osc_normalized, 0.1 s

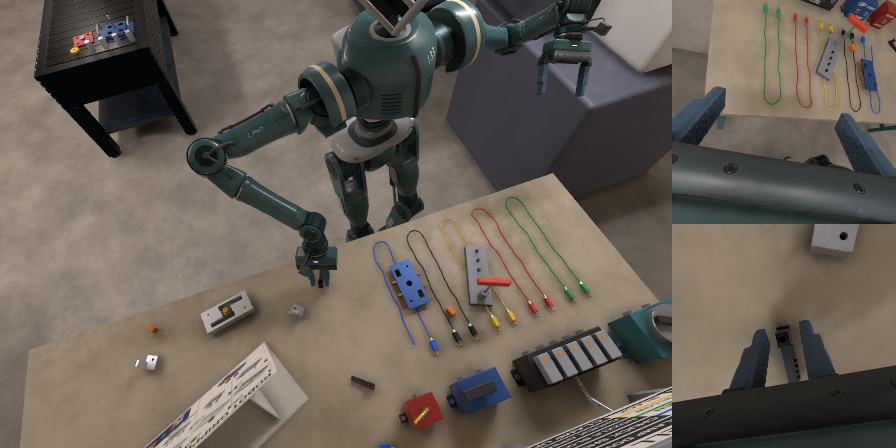R 319 -444 31, 29 -20 -94, -58 -81 0, 31. L 343 339 321, 58 -45 -68, -42 -88 23, 110. Base. Camera 700 -551 1025, -45 22 -87, 55 83 -7

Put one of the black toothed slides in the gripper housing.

[0.000, 0.000, 0.000, 0.000, 0.000, 0.000, 0.96, 0.000, 0.000, 0.000, 0.000, 0.000, 0.000, -1.00, 0.000, 0.000, 0.000]
